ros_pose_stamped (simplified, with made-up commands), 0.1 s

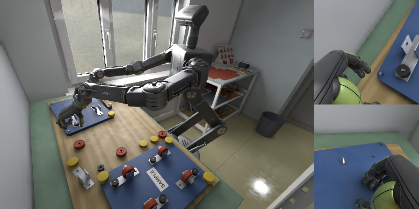R 709 8 49, 3 49 -87, 100 -1 2, 27, tips 15 26 125, 21 67 125, 4 68 125, -12 67 121, -28 70 109. L 657 294 82, 0 0 -100, -100 -7 0, 55, tips 15 -12 125, 24 -82 126, 6 -82 126, -10 -40 66, -21 -40 59. Base. Camera 364 882 565, -16 -84 -52, -99 14 8
right_pose: {position: {x: 0.7086, y: 0.0083, z: 0.0491}, orientation: {x: -0.685, y: -0.682, z: -0.189, w: 0.171}}
right_gripper: {position: 0.0268}
right_thumb: {thumb_x: 0.0149, thumb_y: 0.0257, thumb_z: 0.1247}
right_index: {index_x: 0.0209, index_y: 0.0675, index_z: 0.1254}
right_middle: {middle_x: 0.0041, middle_y: 0.0675, middle_z: 0.1250}
right_ring: {ring_x: -0.0125, ring_y: 0.0671, ring_z: 0.1207}
right_little: {little_x: -0.0277, little_y: 0.0701, little_z: 0.1089}
left_pose: {position: {x: 0.6575, y: 0.2938, z: 0.0823}, orientation: {x: 0.732, y: -0.681, z: 0.001, w: 0.000}}
left_gripper: {position: 0.0549}
left_thumb: {thumb_x: 0.0151, thumb_y: -0.0120, thumb_z: 0.1245}
left_index: {index_x: 0.0238, index_y: -0.0821, index_z: 0.1257}
left_middle: {middle_x: 0.0063, middle_y: -0.0818, middle_z: 0.1259}
left_ring: {ring_x: -0.0102, ring_y: -0.0404, ring_z: 0.0658}
left_little: {little_x: -0.0212, little_y: -0.0395, little_z: 0.0594}
base: {forward: 0.0000, left: 0.0000, turn_left: 0.000}

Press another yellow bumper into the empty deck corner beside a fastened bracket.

right_pose: {position: {x: 0.7051, y: 0.0081, z: 0.0330}, orientation: {x: -0.685, y: -0.680, z: -0.182, w: 0.185}}
right_gripper: {position: 0.0265}
right_thumb: {thumb_x: 0.0151, thumb_y: 0.0258, thumb_z: 0.1248}
right_index: {index_x: 0.0209, index_y: 0.0668, index_z: 0.1255}
right_middle: {middle_x: 0.0041, middle_y: 0.0668, middle_z: 0.1255}
right_ring: {ring_x: -0.0163, ring_y: 0.0872, ring_z: 0.1248}
right_little: {little_x: -0.0277, little_y: 0.0703, little_z: 0.1090}
left_pose: {position: {x: 0.6475, y: 0.3410, z: 0.0780}, orientation: {x: 0.723, y: -0.691, z: 0.001, w: 0.000}}
left_gripper: {position: 0.0553}
left_thumb: {thumb_x: 0.0153, thumb_y: -0.0117, thumb_z: 0.1245}
left_index: {index_x: 0.0237, index_y: -0.0823, index_z: 0.1257}
left_middle: {middle_x: 0.0063, middle_y: -0.0819, middle_z: 0.1259}
left_ring: {ring_x: -0.0103, ring_y: -0.0403, ring_z: 0.0655}
left_little: {little_x: -0.0209, little_y: -0.0396, little_z: 0.0595}
base: {forward: 0.0000, left: 0.0001, turn_left: 0.000}
